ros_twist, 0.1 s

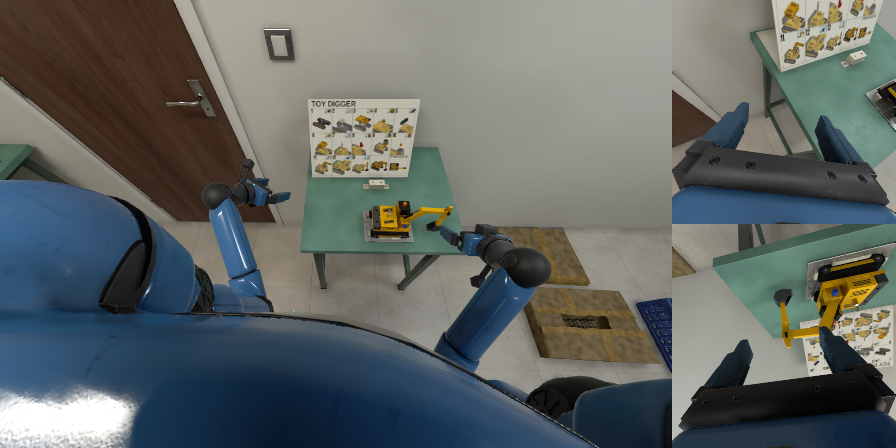R 478 -249 192, 69 18 -71, -24 97 1, 94. L 514 356 138, 72 -26 -64, -34 -94 0, 94. Base. Camera 94 18 761, 48 13 -87, 27 -96 0

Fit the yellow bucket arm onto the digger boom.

right_twist: {linear: {x: -0.004, y: -0.002, z: 0.007}, angular: {x: 0.00, y: 0.00, z: 0.00}}
right_gripper: {position: 0.094}
left_twist: {linear: {x: 0.000, y: 0.000, z: 0.000}, angular: {x: 0.00, y: 0.00, z: 0.00}}
left_gripper: {position: 0.094}
cmd_vel: {linear: {x: 0.000, y: 0.000}, angular: {z: 0.00}}
